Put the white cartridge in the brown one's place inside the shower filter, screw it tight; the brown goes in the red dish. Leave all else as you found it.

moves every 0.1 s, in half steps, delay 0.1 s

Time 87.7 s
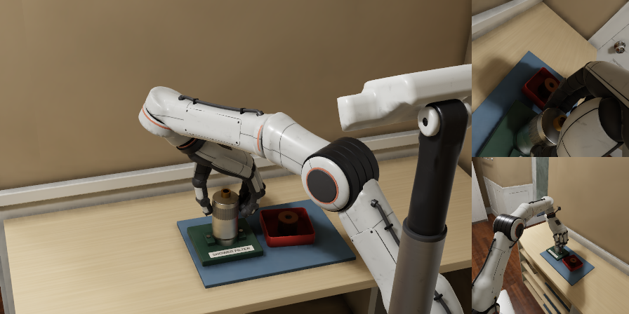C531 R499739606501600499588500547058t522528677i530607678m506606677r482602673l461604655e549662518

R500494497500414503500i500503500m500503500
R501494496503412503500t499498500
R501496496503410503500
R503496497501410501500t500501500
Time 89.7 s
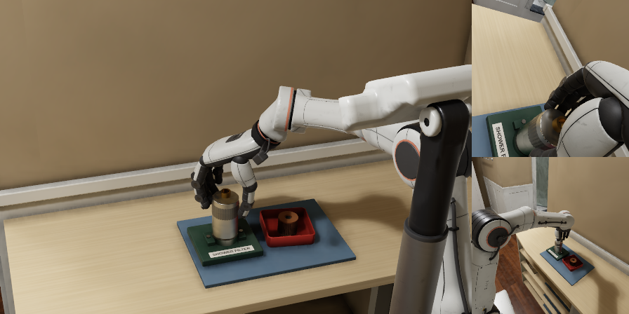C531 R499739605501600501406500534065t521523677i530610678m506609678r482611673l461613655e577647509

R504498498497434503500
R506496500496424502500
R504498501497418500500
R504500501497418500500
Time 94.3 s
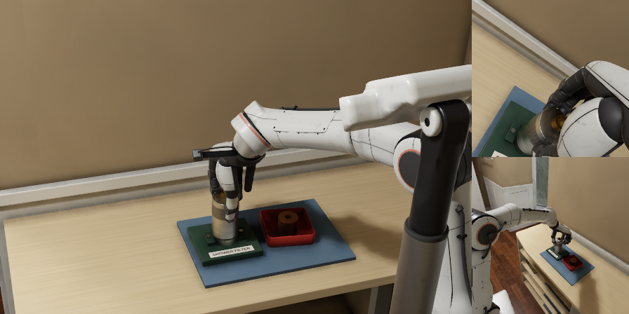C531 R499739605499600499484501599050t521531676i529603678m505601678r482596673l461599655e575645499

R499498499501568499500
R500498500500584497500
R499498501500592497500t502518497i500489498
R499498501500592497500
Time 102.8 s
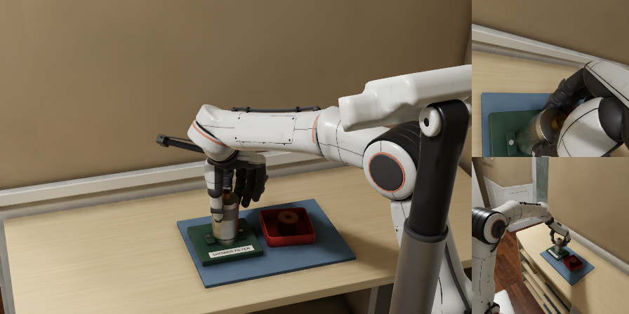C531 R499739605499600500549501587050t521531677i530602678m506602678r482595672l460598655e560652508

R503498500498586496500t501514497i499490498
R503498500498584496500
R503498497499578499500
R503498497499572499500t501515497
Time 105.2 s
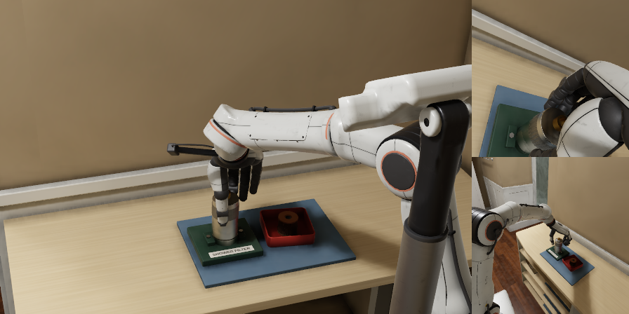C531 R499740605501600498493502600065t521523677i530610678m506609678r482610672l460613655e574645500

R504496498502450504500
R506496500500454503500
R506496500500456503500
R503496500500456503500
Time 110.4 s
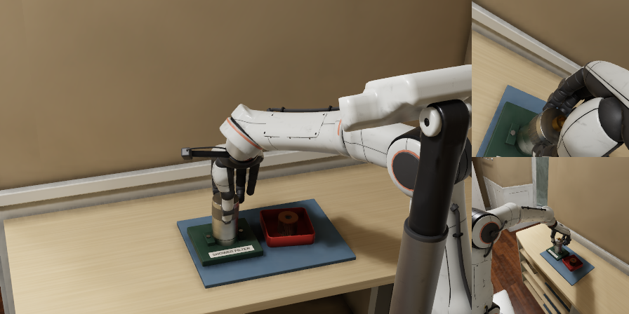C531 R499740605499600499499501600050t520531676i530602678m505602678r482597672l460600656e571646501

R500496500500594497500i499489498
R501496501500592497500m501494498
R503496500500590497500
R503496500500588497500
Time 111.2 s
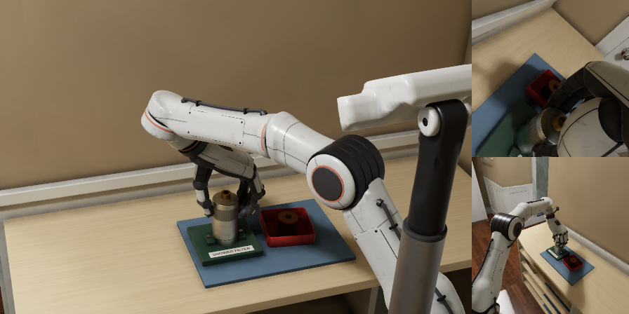C531 R499740606500600500596500529050t521531676i530602678m506602678r482597672l460600656e544669523

R503496497499530499500
R503496497
hold
Rt501520496m500493498
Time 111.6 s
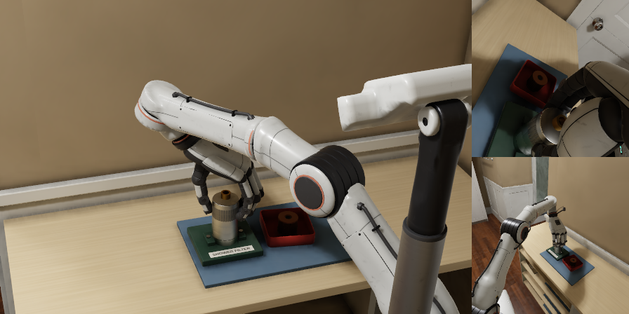C531 R499740606500600499600500510050t521531676i530603678m506602678r482597672l460600656e542673527

R503496497500500500500t500511498i500493499m500496499
R503496497500502500500t500501500i500499500m500499500
R503496497500500500500t500499500i500501500m500501500r500501500l500501500
R503498497500496500500t500499500i500502500m500502500r500502500l500502500
R503498497500480500500t500498500i500502500m500502500r500503500l500503500
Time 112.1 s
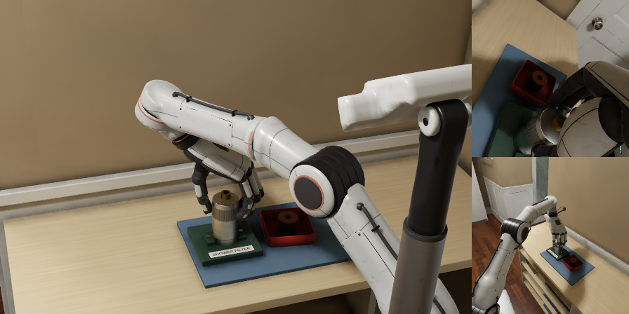C531 R499740605500600499599500510054t522529677i530605678m506604679r482598672l460600655e542673527

R504496498500452500500t500498500i500502500m500503500r500503500l500503500
R503496497501434501500t500493500i500505500m500506500r500510500l500510500
R500496497500426503500i499504500r500510500l500511500
R500496497500418503500t500496500m500503499
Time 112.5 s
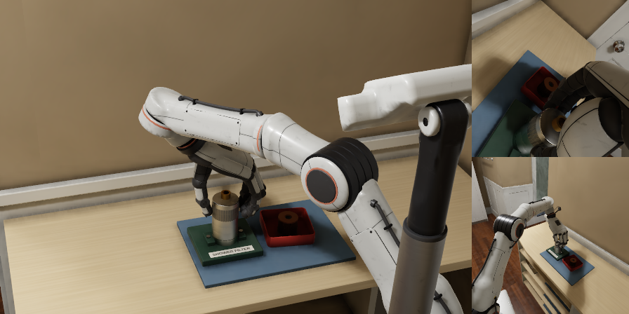C531 R499740605501600499589500545063t522525677i530609678m506609679r482605673l460608656e550661517

R500496497501416501500t500499500r500503500
R501496496501412501500t500501500
R501496496500410503500
R504496496502414504500
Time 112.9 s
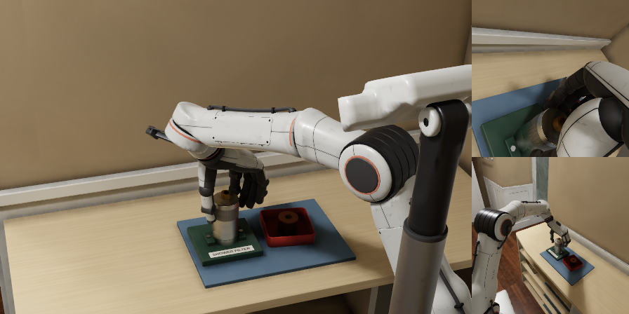C531 R499740605501600499544501590066t521523677i529610678m506610678r482610672l460613656e564649506

R504496496502418504500
R503496497500424503500
R503496497500438503500
R504496498502450504500
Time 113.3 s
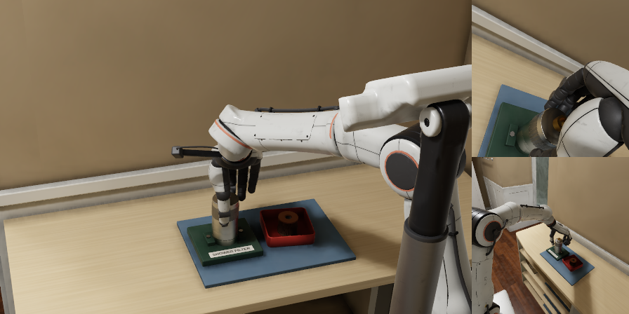C531 R499740605502600499481502598065t521523677i529610678m506610678r482610672l460613656e574645500

R504496498502454504500
R503496500500456503500
R506498500500456503500
R506498500500456503500
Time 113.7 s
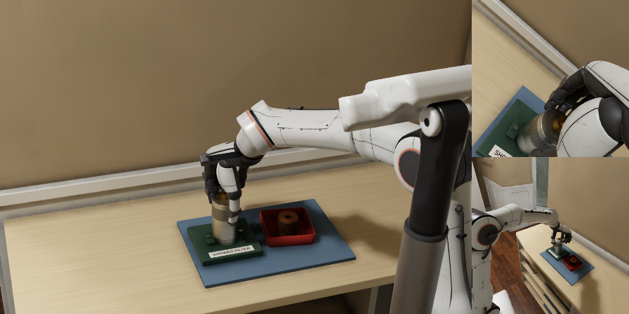C531 R499740605501600499453501588065t521523677i529610678m506610678r482610672l460613656e577644500

R506496500500456503500
R503498500497458503500
R503498500497458503500
R503498500499456501500
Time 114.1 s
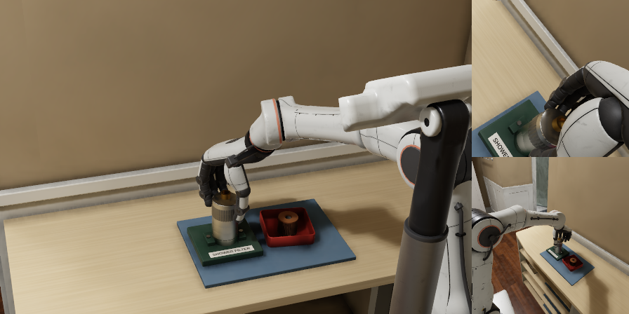C531 R499740605501600499427501568065t521523677i529610678m506610678r482610672l460613656e578645503

R503496500500450503500
R503498500499446504500
R503498500497444503500
R504498501499438501500
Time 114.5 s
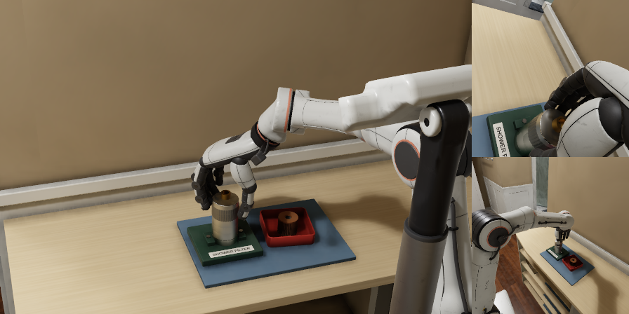C531 R499740605501600500407501536065t521523677i529610678m506610678r482610672l460613656e576648511

R506500500499428501500
R504500498497422503500
R504498501496418502500
R504498501497416500500
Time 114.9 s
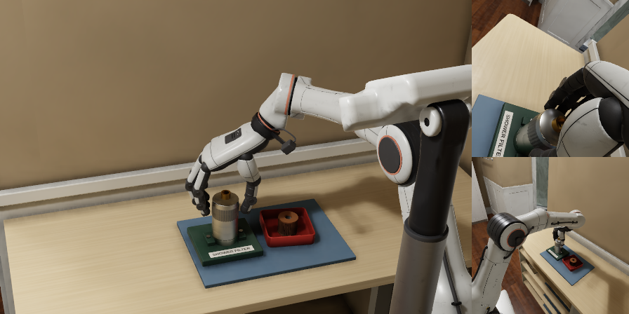C531 R499740605500600501402500481065t521523677i529610678m506610678r482610672l460613656e571656526

R503500500497418500500
R503500500496424499500
R503500500496430499500
R503500500496444499500
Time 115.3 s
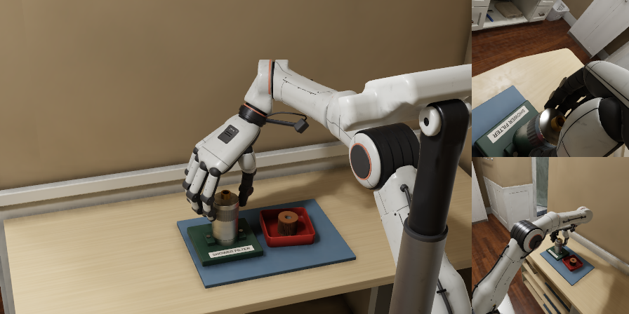C531 R500739605499600501430500429065t521523677i529610678m506610678r482610672l460613656e563672540

R501500499497472497500
hold
hold
hold
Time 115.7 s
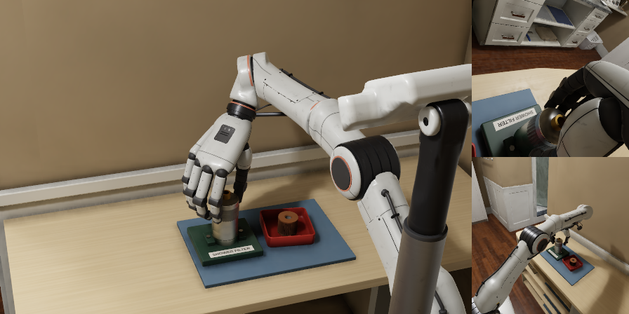C531 R500740605500600500445500417065t521523677i529610678m506610678r482610672l460613656e560677544

R503498500500502500500t500505500i500495500m500495500r500495500l501497500
R504498498500504500500
R504496498501504501500t500505500i500495500m500495500r500495500l500497500
R503496497501506501500t500504500i500495500m500496500r500495500l500497500
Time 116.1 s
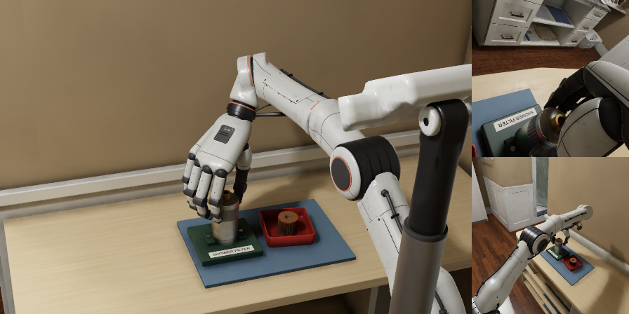C531 R500740605500600499443500418057t522528677i529605678m506606678r482606673l461611656e560676543

R501498499500508500500t500504500i500494500m500496500r500495500
R501498499500512500500t500499500i501500500m500495500r500495500l500497500
R501498499500528500500t500501499i500498499m500501500r500495500l500496500
R503498497500548500500t501514497i500491498m500498499l500492500
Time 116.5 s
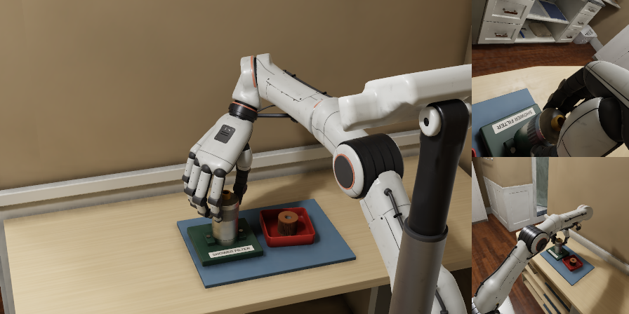C531 R500740605501600499436500423053t521528677i530603678m506602678r482600673l461607655e562672541

R503498497501564501500t502528494i499484497m500494498
R503498497503576500500t504536490i499480495m500491497
R501498496503582500500
R498498496504586501500i499479495m501490497
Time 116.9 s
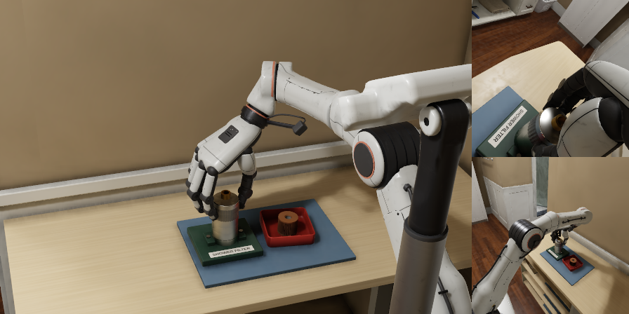C531 R500740605502600498407501463049t521532676i530602678m505602677r482597672l461600656e570658528

R498500496504586501500m501491498
R498500496504580501500t503535490
R498500496504566501500
R498500496503562500500
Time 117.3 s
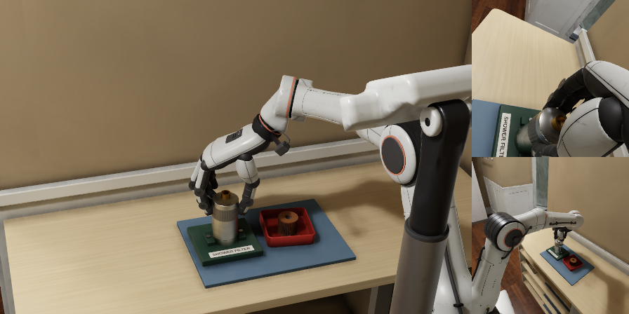C531 R500740605501600498403501522049t521532676i530602678m506601677r482597672l461600656e576649512

R500502497503558500500
R500502497504550498500
R499502499503544497500
R499502499501542499500
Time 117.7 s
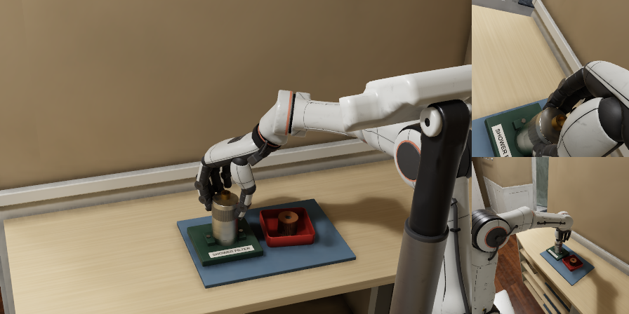C531 R499740605500600499420501560049t521532676i531602678m506602677r482597672l461600656e578645504

R499502499501540499500
R499504499501540499500t505535490
R499504499501542499500
R499504499501542499500
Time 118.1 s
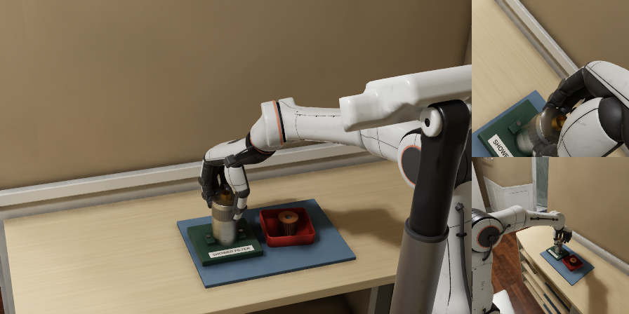C531 R499740605499600499442500582049t520532676i531602678m506602677r482597672l461600656e578644500

R499504499500542497500
R499504499500544497500
R499504499500544497500
R499506499500552497500
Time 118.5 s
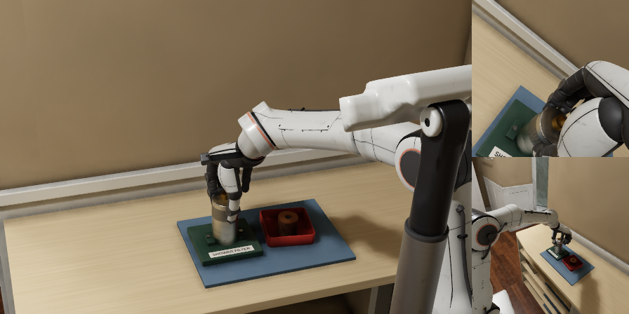C531 R499740605499600499471500596049t520532676i530602678m506602677r482597672l461600656e576645499

R500506500500564497500
R500506500500570497500
R500506500500572497500t506534490i498479495m500490497
R500506500500568497500
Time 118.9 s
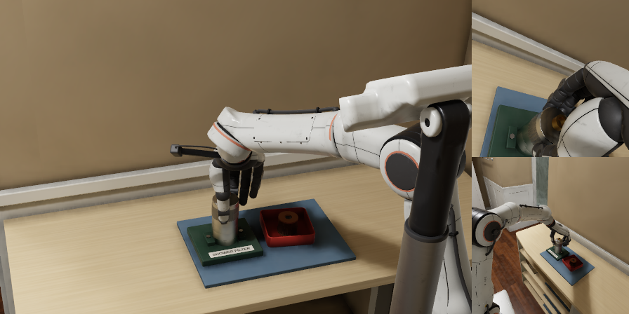C531 R499740605499600500519500598049t520532676i530602678m506602677r482597672l461600656e568647503

R501506501498562496500
R503506500498558496500
R503506500500554497500
R503506500499550499500
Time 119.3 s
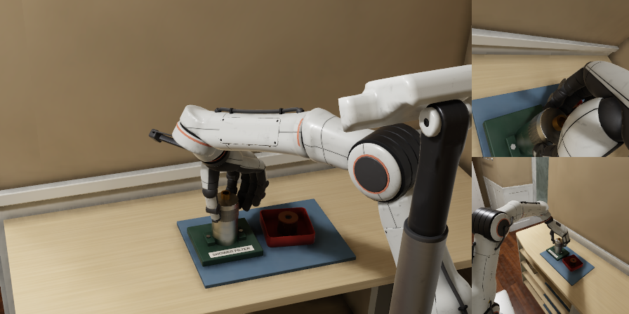C531 R499740605499600501560500580049t519532676i530602678m505602677r482597672l461600656e558653510

R504506498497544497500t511534491
R507506496497542497500t515534491m501488497
R508506494499530499500t519534491
R508506494497518500500t522534491m500487496
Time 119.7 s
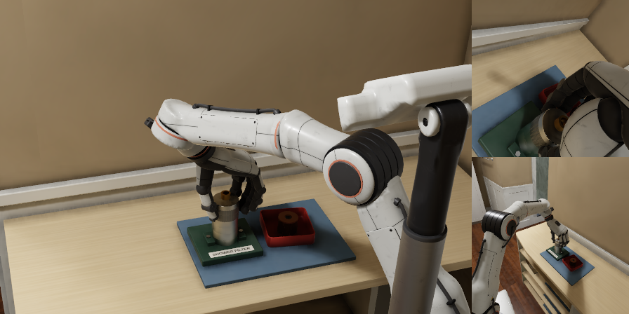C531 R498740606500600501580500560048t510533675i532601678m506604678r482597672l461600656e552658515

Rt523535490
hold
Rt524535490i496479495m500489497
R504504498499514499500
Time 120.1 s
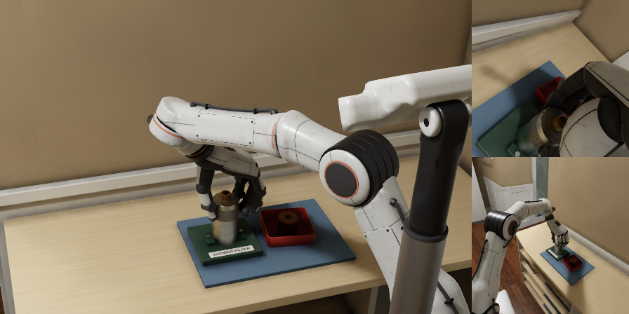C531 R499740605500600500581500558048t512533675i532601678m506602677r482597672l461600656e552659515

R504504498499524499500t525535490
R504506498500528500500
R504506501500530500500t526536489
R504504501499524499500
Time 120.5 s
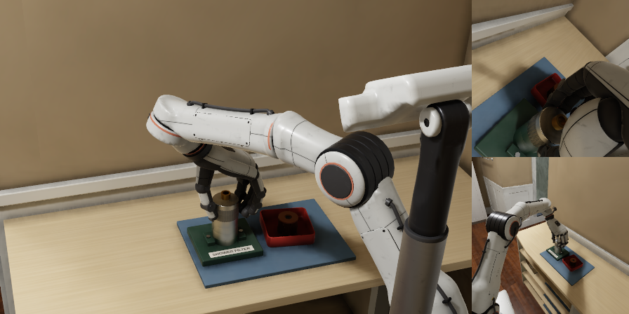C531 R499740605500600500587500549048t512533675i531602678m506601677r482597672l461600656e549661517

R503504500499516499500
R504504498t520536489m500490497
hold
Rt515531492i498481496m500491498
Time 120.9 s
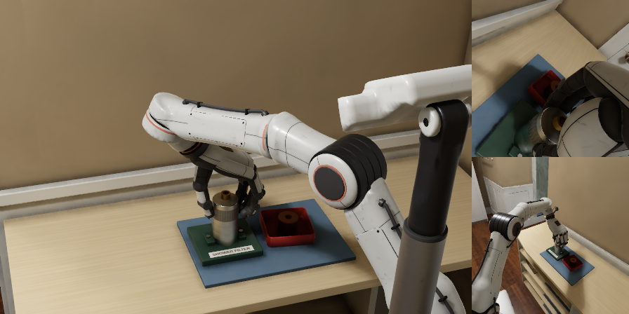C531 R499740606500600500590500544049t521531676i531602678m505602677r482597672l461600656e548663518

Rt507513498i498492499m500496499
R506504497500506500500t499500500i500501500m501500500
R506504497500504500500t500499500m500501500r500501500l500501500
R506504497500502500500t501499500i500502500m500502500r500503500l500503500
R504502498500500500500t501499500i500502500m500503500r500504500l500504500
R503498500500498500500t500497500i500504500m500505500r500505500l500506500
